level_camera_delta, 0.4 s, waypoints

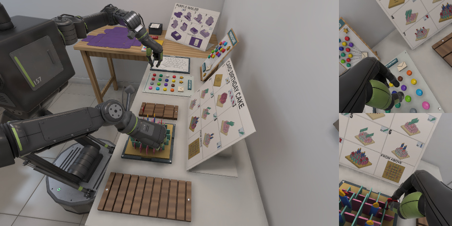R -19 493 361, 12 95 28, 98 -7 -20, 0, tips 15 41 125, 16 54 126, 6 44 68, -10 41 61, -22 40 55. L -58 432 797, -1 100 -2, -100 -1 9, 3, tips 15 -34 125, 16 -60 125, 7 -44 74, -10 -40 66, -21 -39 59. Base. Camera 591, 3 70 71, 100 -5 0

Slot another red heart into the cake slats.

R497505505502501497500t501506499i501494498m500500501r500500500l500500500 L500500500500500500501t500500500i500500501m500500500l499500499 B500500500
